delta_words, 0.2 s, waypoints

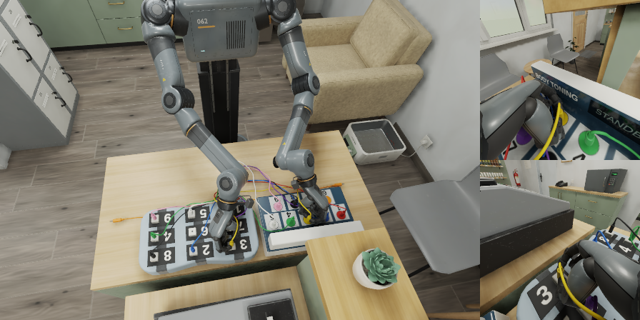R -4 867 226, 40 83 -39, -77 9 -63, 0, tips 14 35 107, 25 57 110, 6 45 63, -14 43 56. L 264 869 318, -24 87 -44, -93 -6 37, 0, tips 14 -35 107, 25 -56 111, 6 -45 64, -14 -43 56. Base. Camera 945, 2 84 54, 100 -3 0

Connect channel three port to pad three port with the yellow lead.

R left 1 down 10 near 1 tipaway 1t508523486i498476482m500500500r500500500 L down 14 tipaway 1t507475485i498524481m500500500r500500500 B500500500
